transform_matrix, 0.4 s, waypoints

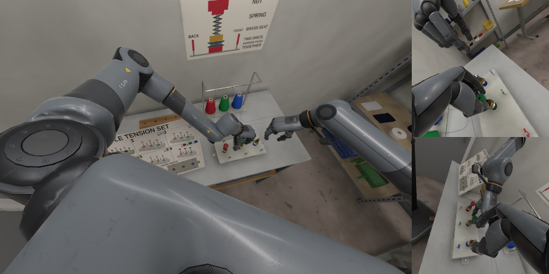R 484 -145 202, 0 -1 -100, -10 100 -1, 21, tips 17 21 124, 26 72 125, 6 44 75, -13 40 67. L 466 -38 107, 1 0 -100, -63 78 -1, 16, tips 17 -28 124, 25 -60 124, 6 -62 124, -14 -43 56. Base. Head 22 62. Camera 109 25 742, 44 17 -88, 37 -93 0
right matrix: -0.995 -0.095 -0.001 0.484 -0.095 0.995 -0.012 -0.145 0.002 -0.012 -1.000 0.202; gripper: 0.021; thumb: 0.017 0.021 0.124; index: 0.026 0.072 0.125; middle: 0.006 0.044 0.075; ring: -0.013 0.040 0.067
left matrix: -0.775 -0.631 0.009 0.466 -0.631 0.775 -0.003 -0.038 -0.005 -0.008 -1.000 0.107; gripper: 0.016; thumb: 0.017 -0.028 0.124; index: 0.025 -0.060 0.124; middle: 0.006 -0.062 0.124; ring: -0.014 -0.043 0.056
base: 0.000 0.000 0.000
head: 0.380 1.083

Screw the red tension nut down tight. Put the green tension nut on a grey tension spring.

right matrix: -0.996 -0.094 -0.002 0.485 -0.094 0.996 -0.011 -0.147 0.003 -0.011 -1.000 0.201; thumb: 0.018 0.021 0.123; middle: 0.006 0.044 0.074; ring: -0.013 0.040 0.066
left matrix: -0.985 0.172 -0.001 0.464 0.172 0.985 -0.003 -0.039 0.001 -0.003 -1.000 0.108; gripper: 0.001; thumb: 0.018 -0.039 0.121; index: 0.025 -0.057 0.123; middle: 0.006 -0.058 0.122; ring: -0.013 -0.043 0.056
